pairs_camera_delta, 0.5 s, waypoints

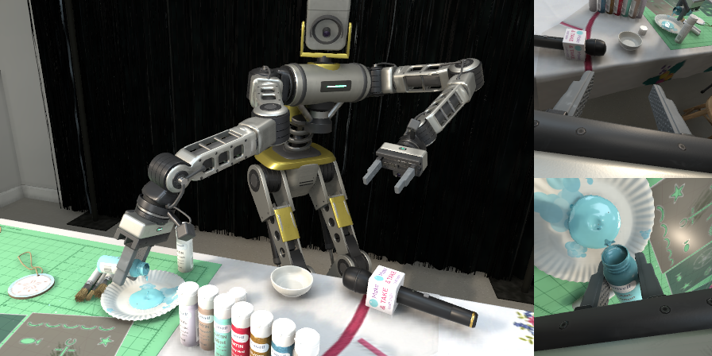R -261 180 745, -41 91 9, -25 -2 -97, 31. L 273 11 945, -62 61 -49, -74 -24 63, 70. Camera 481, 3 -94 -34

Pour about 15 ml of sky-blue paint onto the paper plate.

R: position x=+0 y=+0 z=+0 grip=-4
